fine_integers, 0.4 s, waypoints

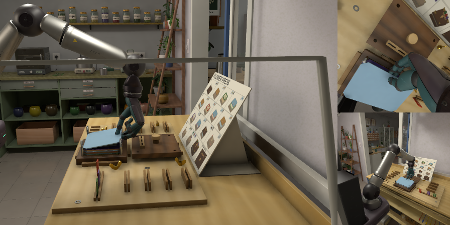R 572 -1 85, -67 0 -74, 74 -6 -67, 0, tips 15 40 124, 24 55 126, 7 56 126, -10 43 56, -22 42 51. Base. Camera 616 -1172 427, 10 97 -23, 99 -11 -1
57189,-70,8499,-18565,-17365,7132,50,1499,3977,12373,2362,5497,12616,657,5557,12600,-1043,4282,5611,-2204,4177,5069,0,0,0

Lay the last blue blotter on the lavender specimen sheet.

58527,-62,9491,-18838,-17592,6855,1482,1467,3154,12389,2393,6532,12660,670,6368,12558,-1043,4182,5811,-2137,4095,5121,2,0,0
